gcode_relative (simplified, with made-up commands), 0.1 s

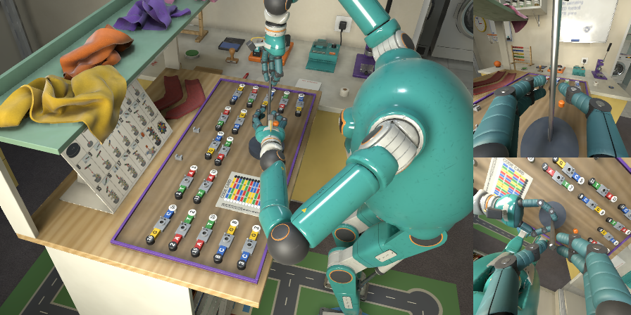R 411 -25 291, 0 0 -100, 59 -81 0, 14, tips 0 -16 145, 12 15 147, -12 15 147. L 415 -18 162, 30 -96 0, -96 -30 -1, 18, tips 0 18 145, 12 -17 147, -12 -17 146. Base. Camera 185 1049 930, 23 -72 -66, -95 -30 0

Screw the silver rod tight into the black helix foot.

T1 G91 G1 X1.1 Y-0.9 Z0.1 A0.0 B0.0 C12.8 S13.9
T2 G91 G1 X0.0 Y0.0 Z0.0 A0.0 B0.0 C0.0 S18.6
